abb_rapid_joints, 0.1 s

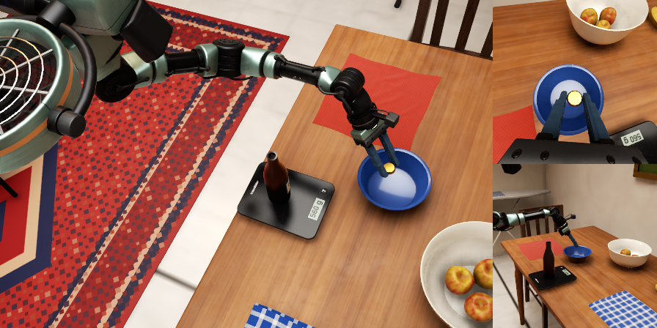R joints -63 61 73 73 -68 -63 -161, 633 184 863, 52 -20 -83, -35 -94 1, 31. Torso joints 570. Camera 735 -452 1957, -34 40 -85, 89 44 -14
MoveAbsJ [-63.5,60.8,73.3,72.9,-68.2,-63.2,-161.0], vmax, fine, tool0;
g_MoveTo 30.8;
Set_torso [569.7];

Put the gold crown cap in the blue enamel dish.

MoveAbsJ [-60.2,60.4,72.2,66.1,-68.5,-60.4,-157.2], vmax, fine, tool0;
g_MoveTo 26.9;
